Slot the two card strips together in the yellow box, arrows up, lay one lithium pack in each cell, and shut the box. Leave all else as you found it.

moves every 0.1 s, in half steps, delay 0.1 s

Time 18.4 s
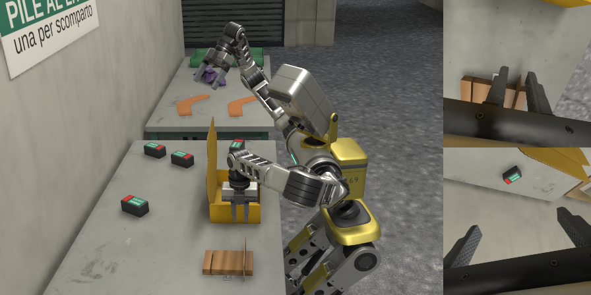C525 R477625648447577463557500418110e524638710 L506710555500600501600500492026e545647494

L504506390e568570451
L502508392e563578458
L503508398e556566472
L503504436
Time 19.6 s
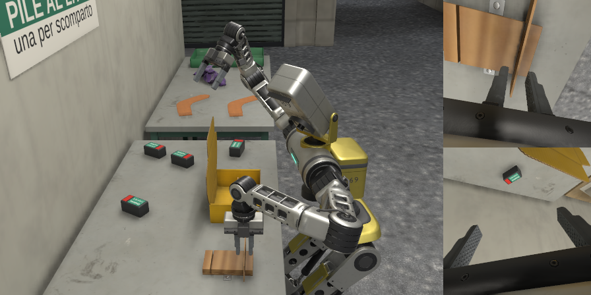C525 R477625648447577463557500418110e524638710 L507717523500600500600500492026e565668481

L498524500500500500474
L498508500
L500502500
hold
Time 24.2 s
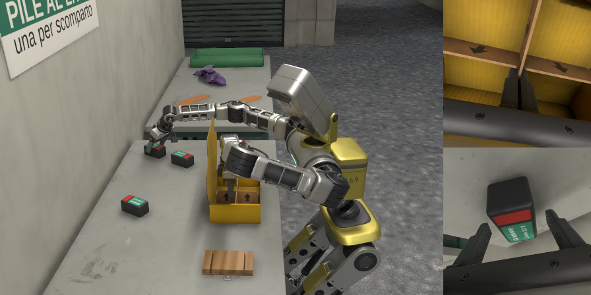C525 R413723725458586529443500418080e508676712 L498723617500600500492500400002e507651547

R500500500500500500460 L500500500500500500510
R500500500500500500460
R500500500500500500460
R500500500500500500460 L500500500
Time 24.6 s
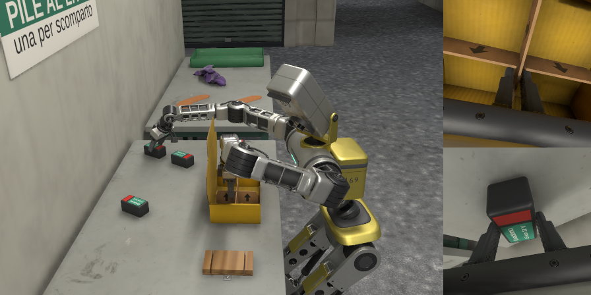C525 R413723725458586529443500418052e508676712 L498723617500600500492500400012e507651547

R500500500500500500490
R500500500500500500490
R500500500500500500490
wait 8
R515464489 L500462500
R534430474502500498500 L500428496500498500500
R557418456502500496500 L503432480504484500500
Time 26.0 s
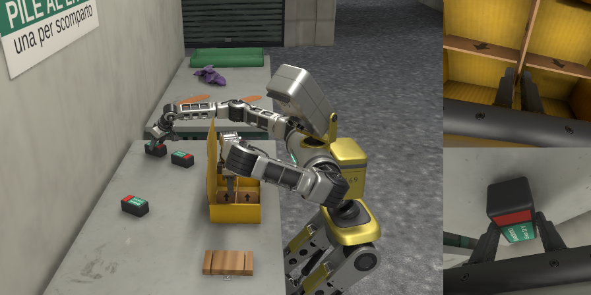C525 R415718724459586529443500418052e509675713 L498718617500600500492500400012e507650547

R578430441503500492500 L505458462508470499540
R593444438499502492500 L506476442512456497540
R600454441494504494500 L507484430516446495540e535490406
R606464447490504493500 L507490426516442495533
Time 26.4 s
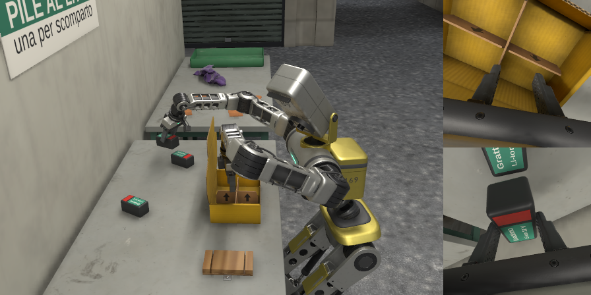C525 R432705712463588530442503419052e517669720 L499709607501600508518507402056e512646535

R610468452486506495500 L505492428516442497500
R614470454482508497500 L505494428516442497500
R615472456480510497500 L503494426516440495500
R617474460480512497500 L499496426516442495500e566514419
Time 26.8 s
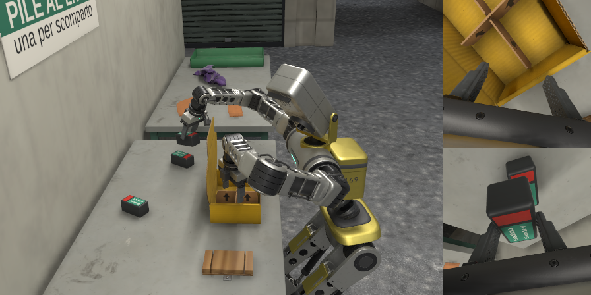C525 R457698701467592521438496421052e529669728 L500707591497598520560518422080e522646514

R617476458480512497500 L493496429516442497500
R612480448482516497500 L487494431514442497500
R601484433486520497500 L479496430514442495500
R588490418492524497500e491472491 L469496434516442497500
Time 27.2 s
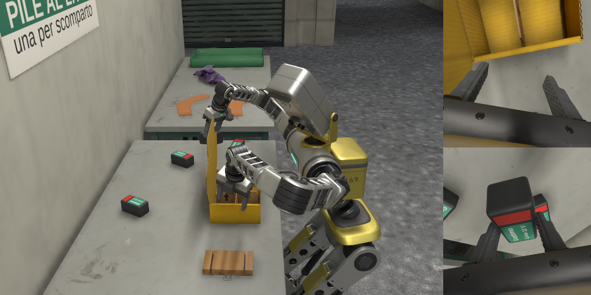C525 R481694690470595512430487430052e540671734 L498706575489595529588523458080e537651497

R577494405496526498500 L456496439516442497500
R565498398502528498500 L440496444516442497500
R556504392504530496500e423424434 L424496446514442497500e511508493
R548506387506530496500e428396411 L407498453514442499500e492496505
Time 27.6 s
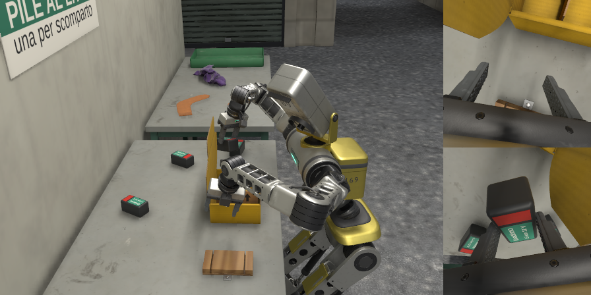C525 R497693670474595517417488445052e532663729 L487705562477591534597523504080e546657489

R542506387510532497500e434390387 L395500460514442499500e473492514
R536508386510534497500e433406365 L388504464514442497500e460492523
R530510384512534497500e440430351 L386506468514440497500e452492527
R527510382512532497500e451448342 L386510472514440499500e447492534
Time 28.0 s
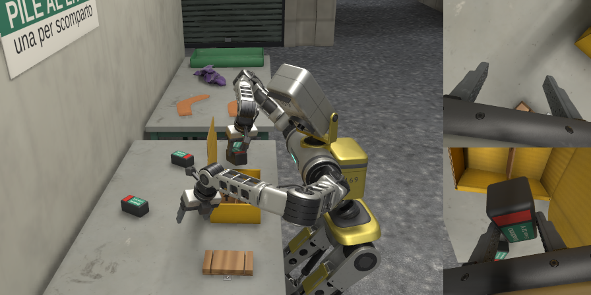C525 R505695645483594530406493466052e517641705 L463706553465589530586518549080e541656492

R525510381512532497500e465466341 L386512472514442499500e443494540
R523512381514532497500e479482342 L386512472516442497500e440498548
R521514381514532497500e489498345 L386512474516442497500
R519514379514534497500e499512350 L387514476514442497500
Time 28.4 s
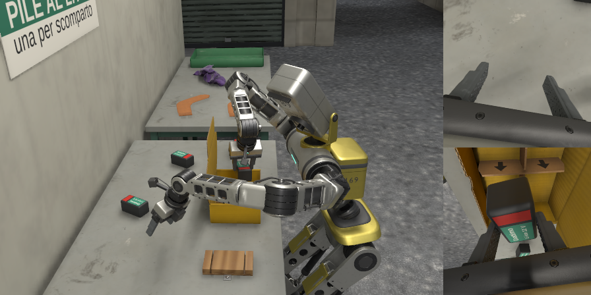C525 R510698620494590544401498490052e509633670 L438708547455587522555508583080e529655501

R514512387514532497500e508522364 L395514480514446499500
R509508430508518499500 L437508489508466501500
R504502476502506500500 L478502498502488500500
hold
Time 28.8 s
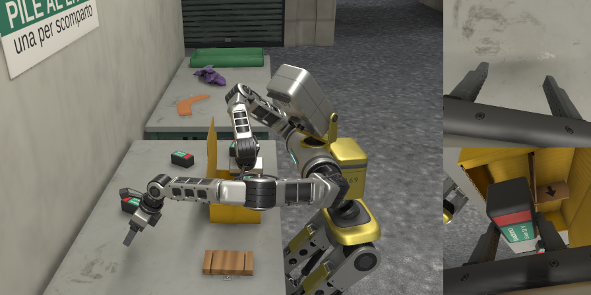C525 R513700601503586551400499507052e509636644 L421711543451586514526500596080e517658513

hold
L500500502
R502498498
L500498502
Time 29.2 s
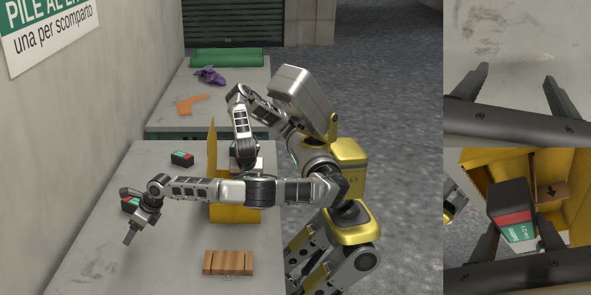C525 R513700601503586551400499508052e509636644 L421710543451586514526500596080e516658514

L500498502
hold
hold
hold
R500530500
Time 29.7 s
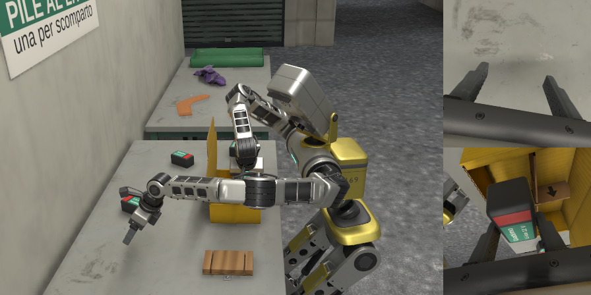C525 R513700601503586551400500508052e509636643 L421710543451586514527500596080e516657514

R500562500502500500500
R500574502
R502570500502500500506
R502556500
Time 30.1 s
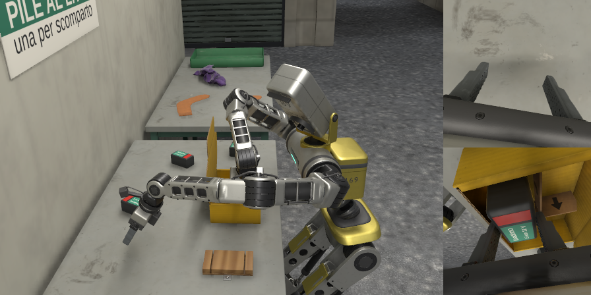C525 R513711601503586552400499508052e507641641 L421710543451586514527500596080e516657514

R500538500500500500507
R500522500
R500514500500500500510
R500506500
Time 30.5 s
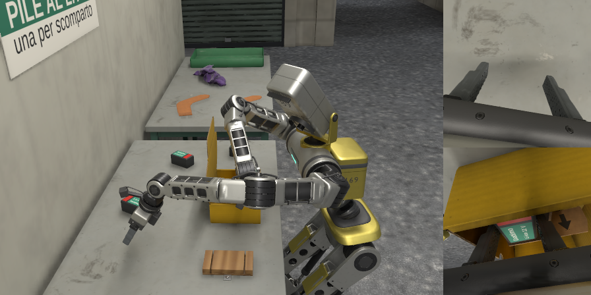C525 R513721601503586552400499508052e504646639 L421710543451586514527500596080e516657514

hold
hold
hold
R500500500500500500492
hold
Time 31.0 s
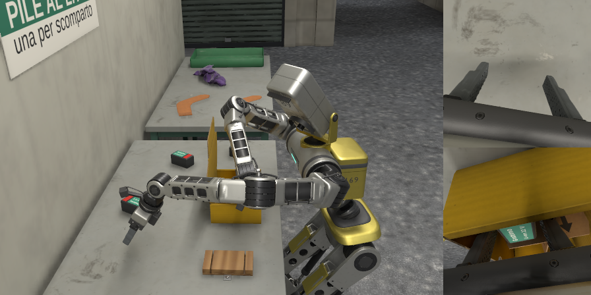C525 R513722601503585552400499508062e504646639 L421710543451586514527500596080e516657514

hold
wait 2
R500460502e511474511
R501418508496500502500
R502404526484500503500
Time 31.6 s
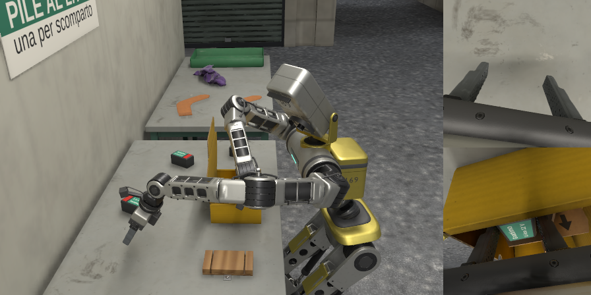C525 R513719602504585552400500508054e505644639 L421710543451586514527500596080e516657514

R503414542474500502500
R502448532480500501500
hold
R500500498
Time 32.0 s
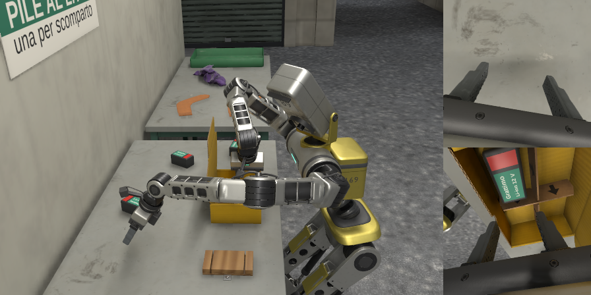C525 R514701608502592539400499508054e508634657 L421710544451586514527500596080e516657514

hold
B500500499
B499500491
B499500477
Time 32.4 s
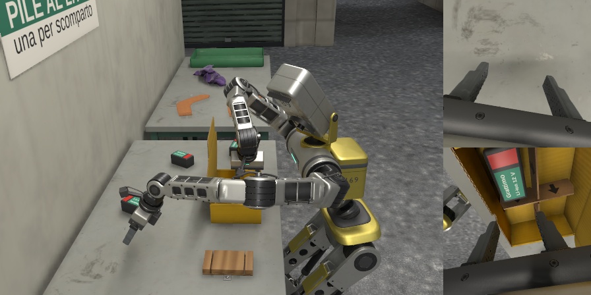C525 R514701608502592539400499508054e508634657 L421710543451586514527500596080e516657514

R500500502 L500500502 B498500460
L500500504 B498500447
L500500504 B497500438
B497500434
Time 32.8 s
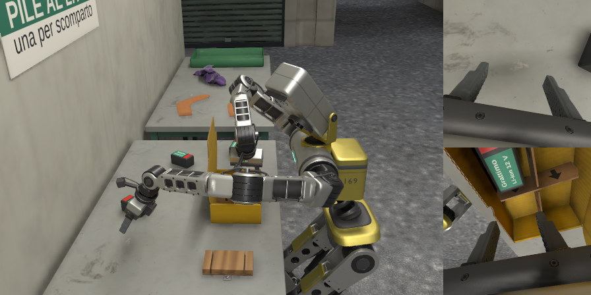C525 R515701616506592539402499519054e514634665 L415710562452586519537500593080e507657522

L500500502 B497500435
B497500440
B498500450
L500500498 B498500464
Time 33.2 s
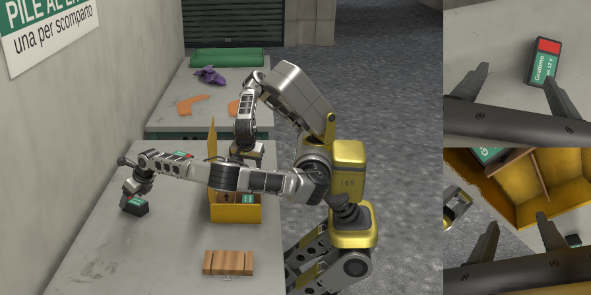C525 R518701629514592537407499538054e527634677 L410710597457586528555500584080e492657539

L500500496 B499500480
hold
L498500496
hold
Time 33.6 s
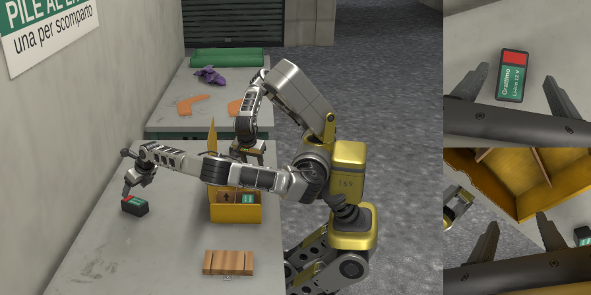C525 R520701634517592535410499544054e533634681 L410710609459586531561500579080e488657545

hold
hold
R480508549493478508526 L500542500500494500500
R461516597487454515500 L500580500500488500500
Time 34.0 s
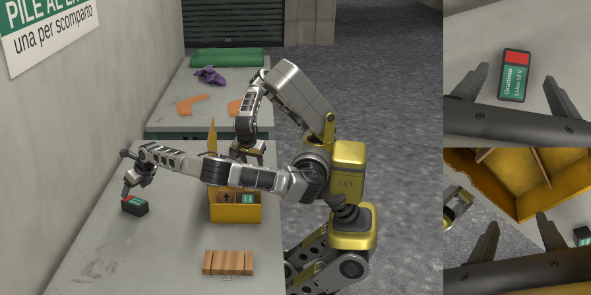C525 R520701634516592536410499544054e533634681 L410710608459586531561500580080e488658545

R452518615485446517500 L500568502500490500500
R450516609487446515500 L500528502500496500460
R445516602487446515500e560544615 L502508498500500500460
R439516602487446513500e567550603 L504498498500502500460
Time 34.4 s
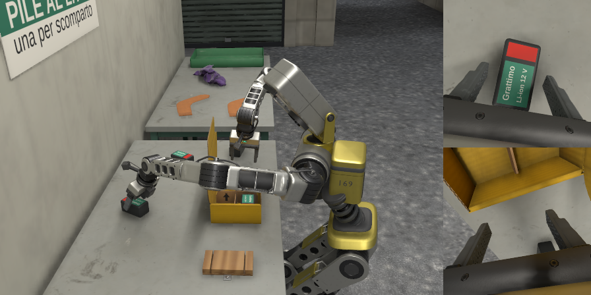C525 R511705656493596527401491509080e541641707 L410722608457586528555500583070e486661546

R431512597491446511500 L513472483496508498490
R425510591493446512500 L527446466492516493490
R416506582495446510500 L544434441489528491490
R407506573498448506500 L564442420485540487500
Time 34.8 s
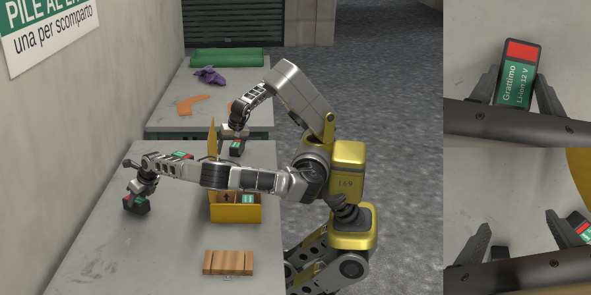C525 R496708678476596513407481469080e555653727 L413717604461588528561501580052e488659542

R397504561500452504500e482524499 L573454409483544485500
R392502552500456502500e463516483 L577462407483546483500
R388502546500458500500e444516470 L581468408481544483500
R389504538500462498500 L584470414483542485500
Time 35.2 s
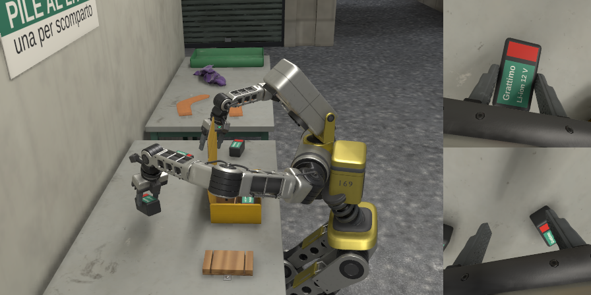C525 R474709693471596501424478438080e553660728 L428708585480595526583502556052e495656526

R402504525498472498500 L579476431487536489500e540494449
R413504514498480496500 L572480447489528491500e537496457
R423502509498482496500 L572480451489524491500e535502458
R454500501 L586478450491524491500e544508451
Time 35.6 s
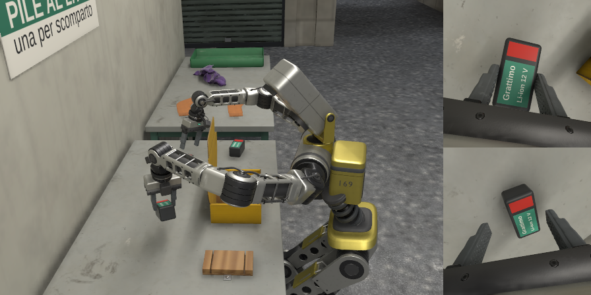C525 R452710700474596494439479423080e537664717 L445703570495598519595499532052e504656514

L604476449490526493500e552516446
L616476454490524495500e554526446
R498498496 L615480464490522495500e554532450
R498500498 L616482480494518496500e547532459
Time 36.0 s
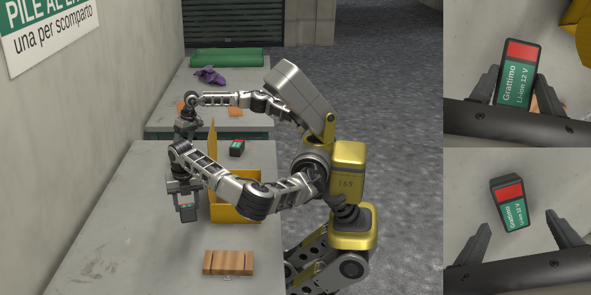C525 R447711701475597493443479421080e532665711 L466699559502599511599496515052e515660503

L616484498498516496500e540532467
L608488532504514498500e525516482
L596494563510512499500
L580498588514508499500
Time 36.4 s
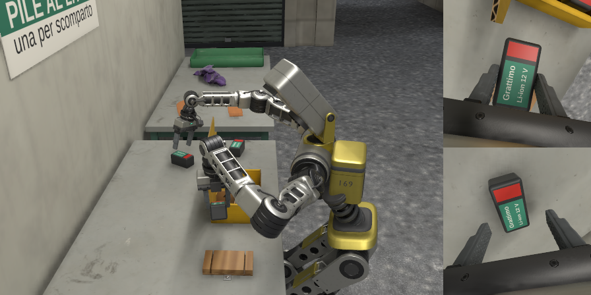C525 R446711700475597493443479421080e532665711 L491696559505599510600495502052e523666496

L567502605518506501500
L552504614522504502500e474450532
L544504619522504502500e467442540
L535504621522502502500e460438555
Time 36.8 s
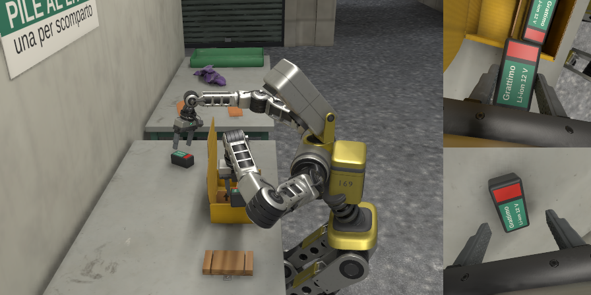C525 R446711700475597493443479421080e532665711 L506697580505597522600496496052e520658500

L529506624524502502500e457440565
L523506626526502502500e457446575
L521506626524502502500e456450585
L517506626524500502500e459454593
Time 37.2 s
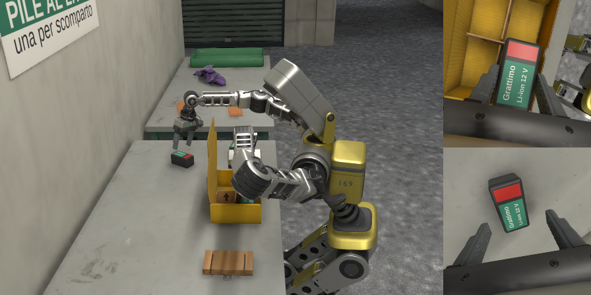C525 R446711700475597493443479421080e532665711 L512699607504593538600498494052e510645514

L514506617524500500500e467460592
L509502573516502499500e482478559
L504498526e495494520
Le500502502
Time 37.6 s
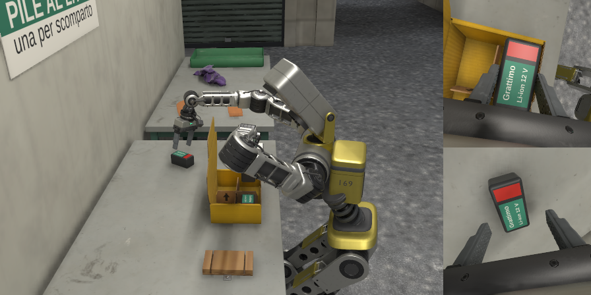C525 R446711701475597492443479421080e532665711 L516701629504586550600500493052e504637532

hold
R500502500 L500502500
R500520500 L500528500
R500542500500502500500 L500558502500498502500
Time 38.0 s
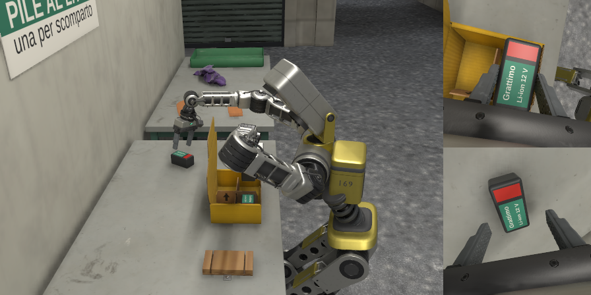C525 R446711700475597492443479421080e532665711 L516701630504586551600500493052e503637532

R500552500 L500572502
R500548500500502500500 L500568500498500502506
R500530500500502500500 L500554498
R500514500 L500538500500500500507e492500524
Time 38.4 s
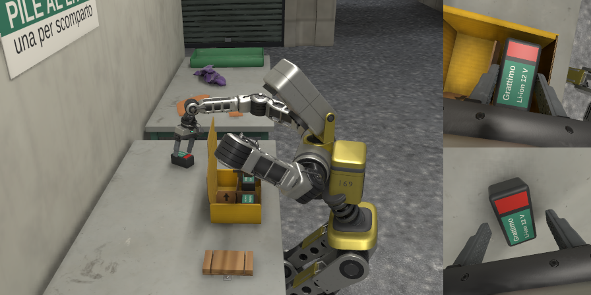C525 R446721700475597493442479421080e532669713 L516715630502586550600501494052e500638538

R500506500 L500524500
R500506500 L500512498
L500504498
hold
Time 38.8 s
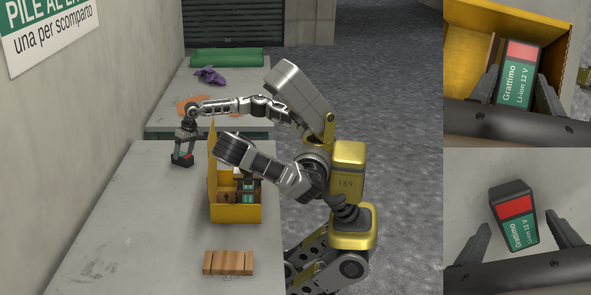C525 R446723700475597493441479422080e532670713 L515722630503586550600501493052e499638542

hold
R500500500500500500460 L502502500498500500510
R500500500500500500460
R500500500500500500460
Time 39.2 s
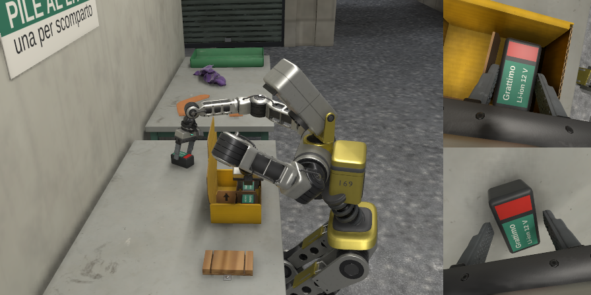C525 R446723700475597493441479422057e532670713 L515722630503586550600501494052e498639542

R502500500500500500490
R500500500500500500490 L500502500500500500503
R500500500500500500490
hold
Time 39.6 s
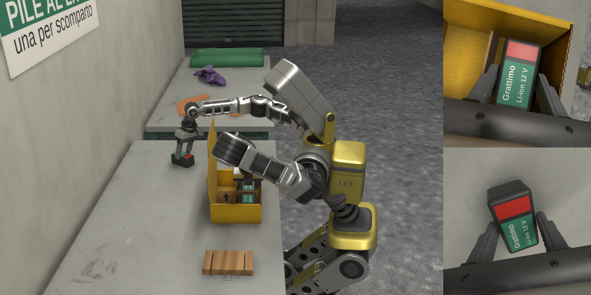C525 R446723700475597493441479422055e532670713 L515722630503586551600501494055e498639542

hold
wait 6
R515468493500502500500 L498462498
R535438486500504500500 L498426496
R562426474500506500500 L497430480502502500500
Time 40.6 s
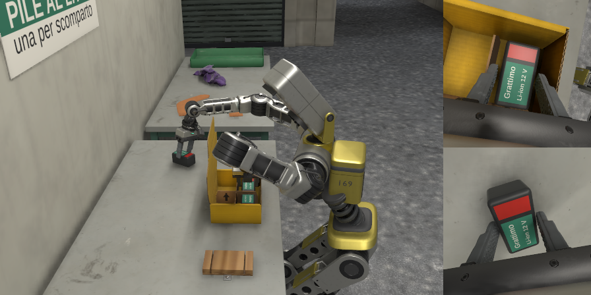C525 R448719699475597493441479422055e533669714 L515716630503586550600501494055e499638540

R585442464498508500500 L489452457506502496497
R597458457498510498500 L479464430511504493500
R604466451498512498500e561470538 L477470408515504493500
R604472447498512498500e556472530 L475478398515504493500
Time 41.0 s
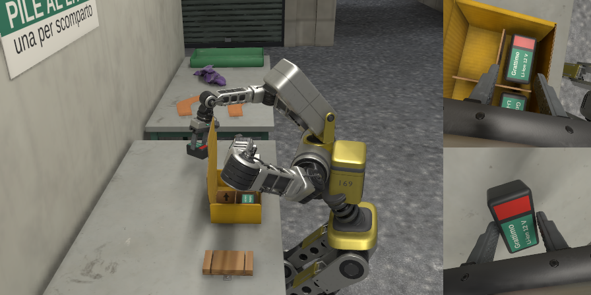C525 R467708691475597494435479427055e545662723 L512705619506583555600498492052e505646521

R602474445496514496500e549476522 L473482398515504491500
R598476441496516496500 L473484398515506491500
R595478437498516496500 L471484396515506493500
R580482424498520496500 L469486398515504493500
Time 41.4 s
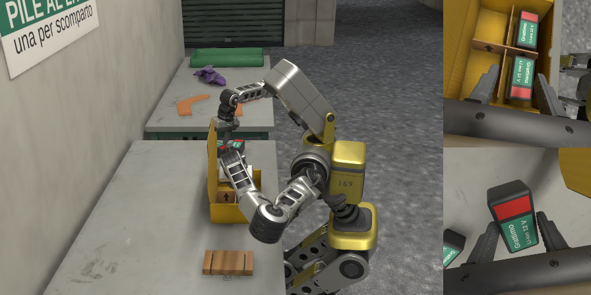C525 R489703679477597496427480435055e556656728 L506701596514575565599493487052e522670495

R559486408498526496500 L467486399517504491500
R538490394500530498500e454448443 L461484401519502493500
R520490385500534500500e441442422 L455480405522500496500e541546493
R508494384502536500500e435448405 L446478420526498500500e522532500
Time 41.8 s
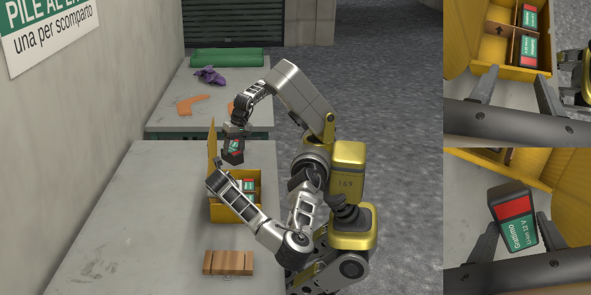C525 R501701658478598500415481451055e552648722 L498697574518564575598490484052e538686488

R498496384502536502500e435454393 L434476441530496504500
R492496385502534502500e444462386 L420476472538492507500
R488498387500534502500e453472378 L408480501546492507500
R484500389502536502500e461480375 L402494521550500500500
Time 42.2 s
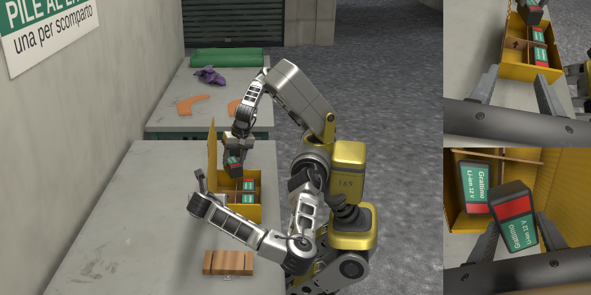C525 R500700632479597508405481475055e537638699 L483692564514541590599497486052e540690488

R480498388502536502500e469490369 L406508525549506493500
R478498388502536504500 L439510518530504496500
R477500396502532504500
R489498435500520502500 L500500502
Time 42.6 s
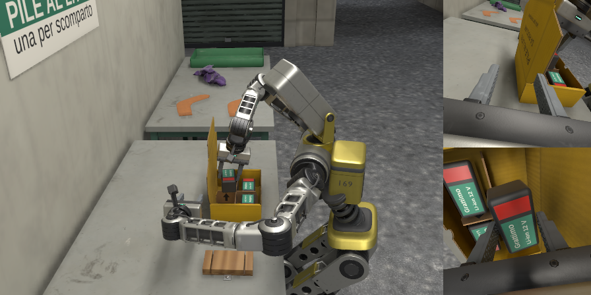C525 R496701608480597516402480501055e530636670 L467692568518514597598499482052e526678492

R495498480
L500500504500500500500
L502500502
hold
